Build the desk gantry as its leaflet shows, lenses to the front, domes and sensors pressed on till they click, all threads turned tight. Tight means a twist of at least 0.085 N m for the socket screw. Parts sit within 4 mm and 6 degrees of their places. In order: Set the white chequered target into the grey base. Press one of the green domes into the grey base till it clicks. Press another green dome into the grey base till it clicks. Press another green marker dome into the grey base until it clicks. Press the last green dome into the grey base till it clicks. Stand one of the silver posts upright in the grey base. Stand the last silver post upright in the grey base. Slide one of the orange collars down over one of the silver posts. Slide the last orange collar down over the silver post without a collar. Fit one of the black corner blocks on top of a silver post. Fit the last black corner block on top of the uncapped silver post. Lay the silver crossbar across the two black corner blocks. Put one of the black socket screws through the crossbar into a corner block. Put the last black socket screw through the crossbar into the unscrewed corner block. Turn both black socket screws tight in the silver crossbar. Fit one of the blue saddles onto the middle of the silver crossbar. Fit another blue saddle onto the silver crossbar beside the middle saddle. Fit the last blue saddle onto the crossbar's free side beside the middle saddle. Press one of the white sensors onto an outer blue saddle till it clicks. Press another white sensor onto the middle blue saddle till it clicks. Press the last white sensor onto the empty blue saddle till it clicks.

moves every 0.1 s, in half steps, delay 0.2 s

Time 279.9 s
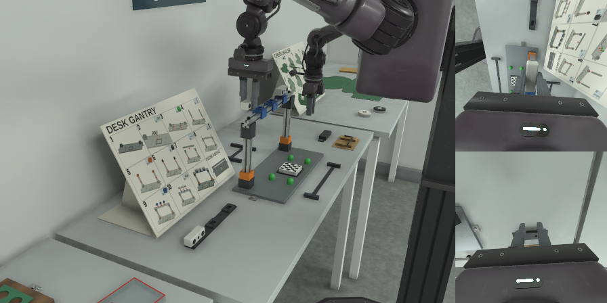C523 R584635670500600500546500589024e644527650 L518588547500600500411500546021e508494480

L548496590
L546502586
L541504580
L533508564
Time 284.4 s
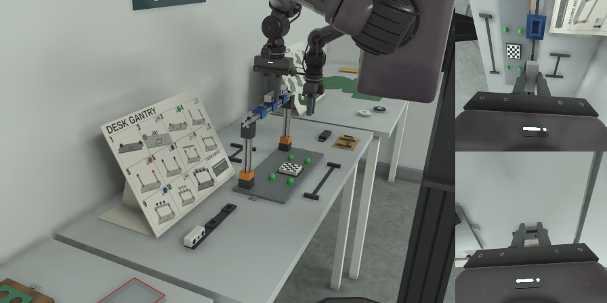C523 R584635669500600500546500589024e644527650 L535596583499600500411500546021e517501515

L502500495
hold
hold
hold
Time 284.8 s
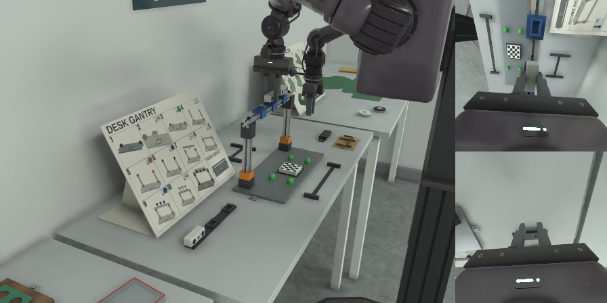C523 R584635670500600500546500589024e644527650 L535596582500600500411500546021e517500515

L501500497500500500525
hold
hold
hold
hold
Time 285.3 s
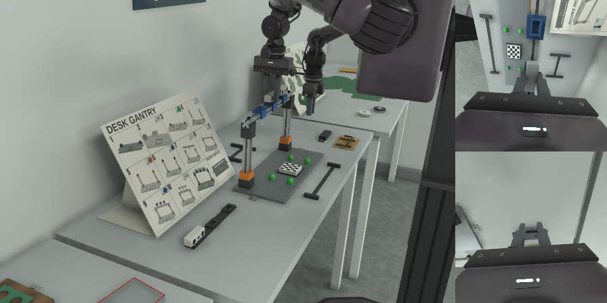C523 R584635670500600500546500589024e644527650 L535596582500600500411500546033e517500515

hold
hold
L502490495
L502478495
L498464492500496500500
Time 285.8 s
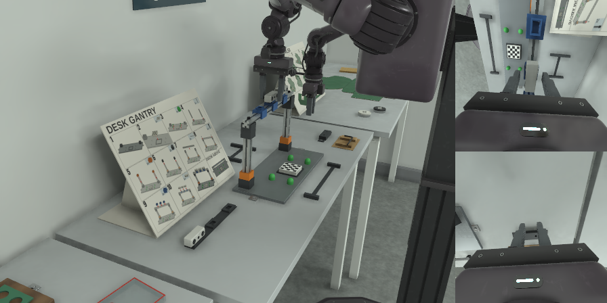C523 R584635670500600500546500589024e644527650 L535596582500600500411500546046e517500515

L494452485500490500500e506468486
L487452471500478500500e502460470
L480464452500466500500e491474455
L470484432500452500500e475492439
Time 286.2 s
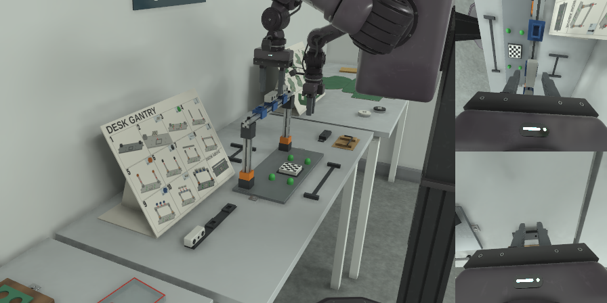C523 R584635670500600500546500589024e644527650 L534587580499600500409500541046e517493510

L461500419500442500500e475492430
L457514412500436500500e474500423
L458522409500432500500e471516421
L459524406500432500500e473524417
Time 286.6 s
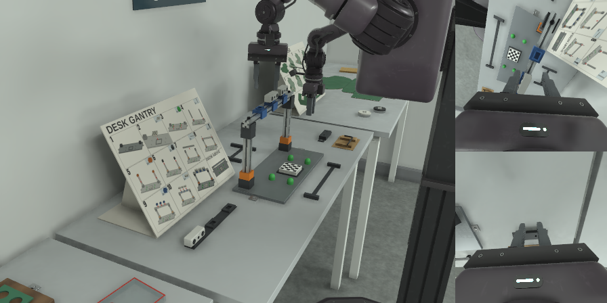C523 R584635670500600500546500589024e644527650 L526585565500600500400500503046e512491493

L459526406500432500500e480526416
L458528409500432500500
L458528409500432500500
L459532411500430500500
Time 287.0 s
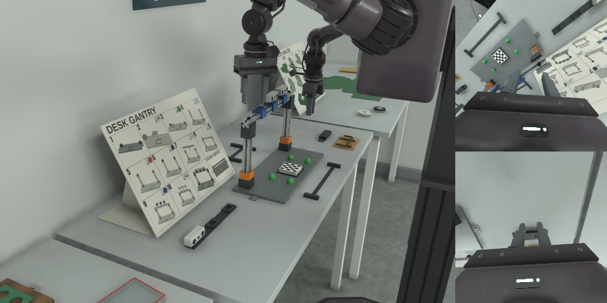C523 R584635670500600500546500589024e644527650 L518590548500600500409500458046e507495478

L460540413498430501500
L462544416498432501500
L463550418500432500500e511534434
L463554420501432502500e515538436
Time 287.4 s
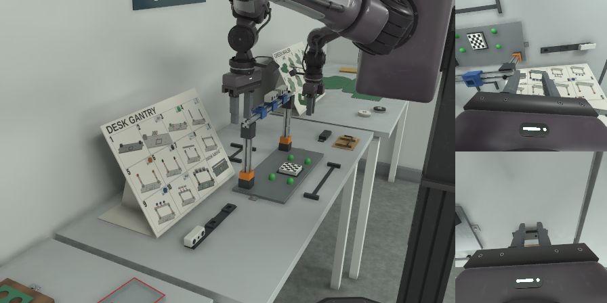C523 R584635670500600500546500589024e644527650 L509597528500600500443500418046e507503459

L464556422501432502500e516546440
L464560422500432500500
L463560424500432500500
L464560426498434501500
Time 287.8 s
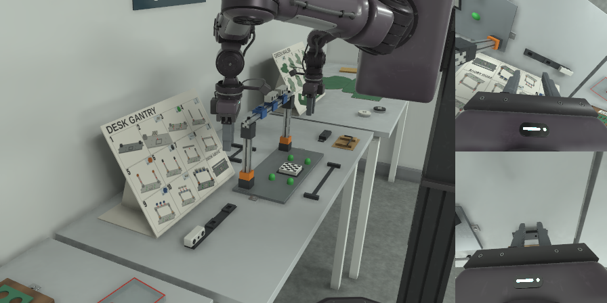C523 R584635670500600500546500589024e644527650 L499611509500600500500500400046e511514440

L466560425498434501500e523542457
L465560423501432502500
L465560423501432502500
L466558430501438502500
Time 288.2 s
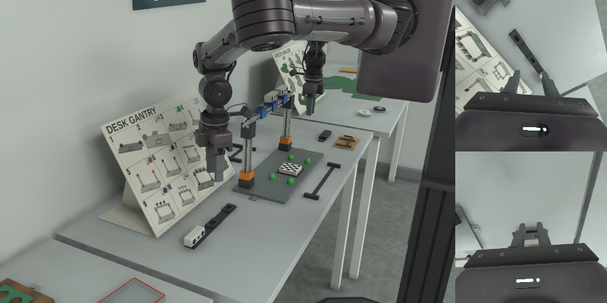C523 R584635670500600500546500589024e644527650 L492623495500600500544499410046e515521433

L470556437500444500500
L477550451500454500500
L484542465500466500500
L492528480499482503500
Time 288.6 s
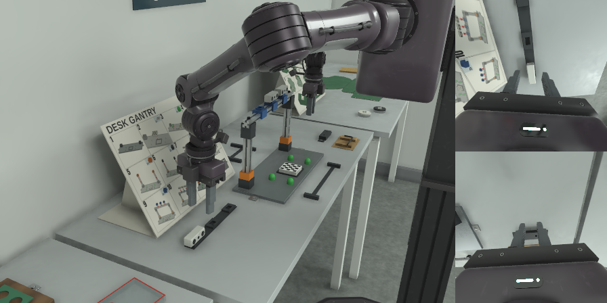C523 R584635669500600500546500589024e644527650 L485637479500600500581500441046e519527427

L497516490499492503500
L500508496
hold
hold
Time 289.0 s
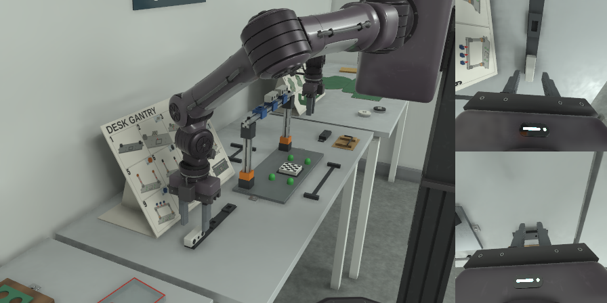C523 R584635669500600500546500589024e644527650 L482644474500600499590500456046e519529427

hold
hold
hold
L503498501
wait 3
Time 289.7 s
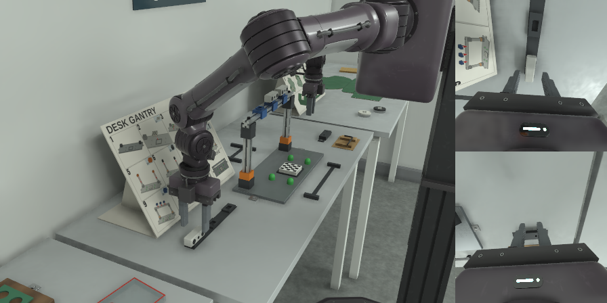C523 R584635669500600500546500589024e644527650 L482644474500600499590500456046e519529428

L501508502502502499500
L502518504
L502528504500502500500e489516514
L499532503500502500500e491520514
L501528502
